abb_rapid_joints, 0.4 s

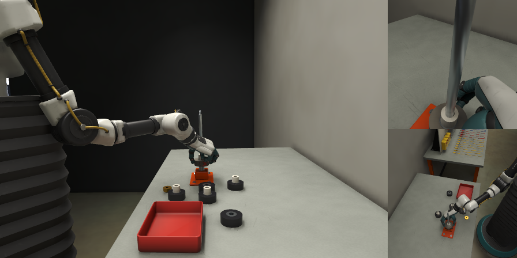R joints 16 4 75 1 -45 49, 583 -252 80, 31 40 -86, 79 -62 0, 53, tips 15 14 124, 24 81 125, 6 81 125, -10 40 64, -21 39 58. Torso joints 462. Base. Camera -146 -886 344, 73 67 -14, 67 -74 -3
MoveAbsJ [16.0,3.9,74.7,0.5,-44.6,48.6], vmax, fine, tool0;
g_MoveTo 52.5;
Set_thumb [15.5,13.9,124.2];
Set_index [23.7,81.4,125.1];
Set_middle [6.4,81.4,124.9];
Set_ring [-9.7,39.9,64.1];
Set_little [-21.0,38.7,57.8];
Set_torso [462.2];
Set_base [0.0,0.0,0.0];

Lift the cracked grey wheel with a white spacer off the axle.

MoveAbsJ [16.2,4.5,86.0,1.0,-56.1,48.7], vmax, fine, tool0;
g_MoveTo 36.9;
Set_thumb [15.5,27.9,123.2];
Set_index [22.7,73.4,125.1];
Set_middle [6.4,72.4,123.9];
Set_ring [-9.7,39.8,59.6];
Set_little [-20.0,39.7,54.8];
Set_base [0.2,0.0,0.0];
